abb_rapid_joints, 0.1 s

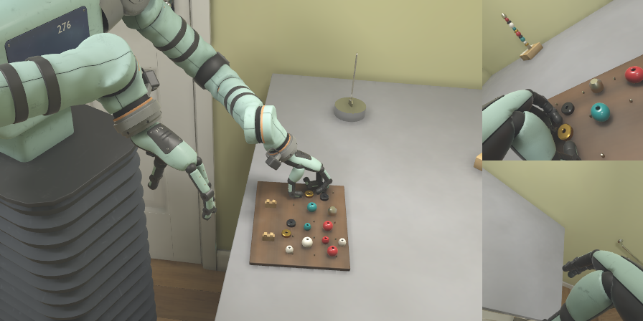R joints 100 66 -79 118 -135 90 -129, 482 -146 309, 0 0 -100, 100 0 0, 81, tips 13 -10 103, 18 89 104, 3 90 105. L joints 19 38 -28 106 36 -102 121, 477 285 5, 16 -14 -98, -67 -75 0, 17, tips 14 -19 90, 14 -60 91, 5 -37 62. Torso joints 317. Base. Camera 923 -671 875, -44 67 -60, 84 55 0
T_ROB_R: MoveAbsJ [100.3,66.5,-79.3,117.7,-135.2,89.9,-128.9], vmax, fine, tool0;
T_ROB_R: g_MoveTo 80.6;
T_ROB_R: Set_thumb [12.6,-10.3,103.3];
T_ROB_R: Set_index [17.8,89.0,104.3];
T_ROB_R: Set_middle [3.4,89.6,105.3];
T_ROB_L: MoveAbsJ [18.6,37.5,-28.3,105.8,35.9,-102.1,120.7], vmax, fine, tool0;
T_ROB_L: g_MoveTo 16.6;
T_ROB_L: Set_thumb [13.9,-18.9,90.2];
T_ROB_L: Set_index [14.1,-59.6,91.3];
T_ROB_L: Set_middle [5.2,-36.6,62.5];
Set_torso [316.8];
Set_base [0.0,0.0,0.0];

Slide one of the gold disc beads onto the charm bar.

T_ROB_R: MoveAbsJ [100.3,66.4,-79.4,117.6,-135.2,89.9,-129.0], vmax, fine, tool0;
T_ROB_L: MoveAbsJ [18.6,37.6,-28.3,105.7,35.8,-101.9,120.7], vmax, fine, tool0;
T_ROB_L: g_MoveTo 11.9;
T_ROB_L: Set_thumb [14.4,-22.9,90.2];
T_ROB_L: Set_index [14.6,-55.6,91.3];
T_ROB_L: Set_middle [5.2,-36.6,61.7];
